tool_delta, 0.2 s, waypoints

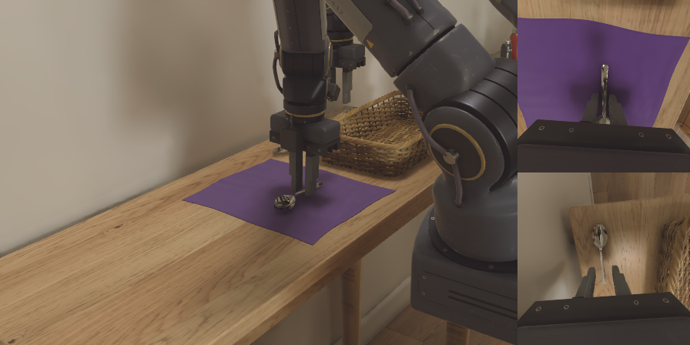R 165 397 1449, 0 100 0, 76 0 -64, 28. L 55 430 1015, -4 100 4, 77 5 -64, 18. Base. Camera 452, -2 37 93, 100 5 0

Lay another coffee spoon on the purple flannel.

R500500500 L499499491 B500500500
